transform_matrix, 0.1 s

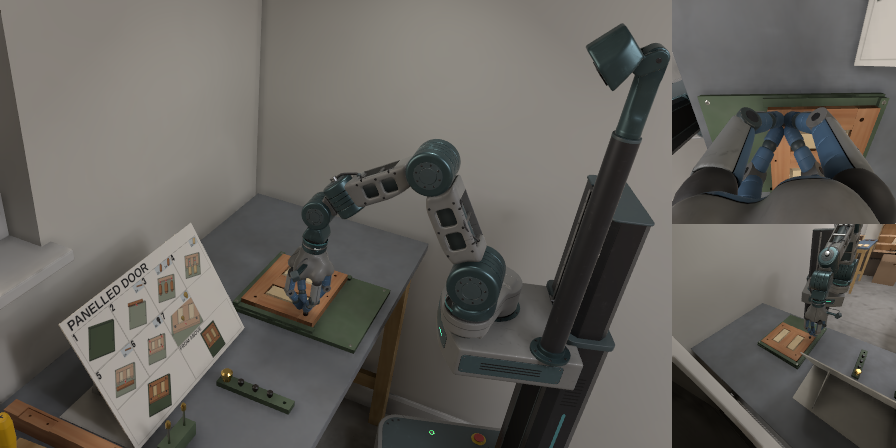R 510 49 885, 6 2 -100, 46 -89 1, 7, tips 0 -13 159, 12 0 158, 0 13 159, -13 0 158. Base. Camera 417 1279 1850, 3 -86 -51, -99 -9 10
matrix: 0.887 0.457 0.059 0.510 0.457 -0.889 0.021 0.049 0.062 0.008 -0.998 0.885; gripper: 0.007; thumb: 0.000 -0.013 0.159; index: 0.012 0.000 0.158; middle: 0.000 0.013 0.159; ring: -0.013 0.000 0.158
base: 0.000 0.000 0.000

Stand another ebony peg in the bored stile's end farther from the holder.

matrix: 0.868 0.456 0.194 0.513 0.448 -0.890 0.089 0.102 0.213 0.009 -0.977 0.899; gripper: 0.022; thumb: 0.000 -0.021 0.158; index: 0.021 0.000 0.158; middle: 0.000 0.021 0.158; ring: -0.021 0.000 0.157
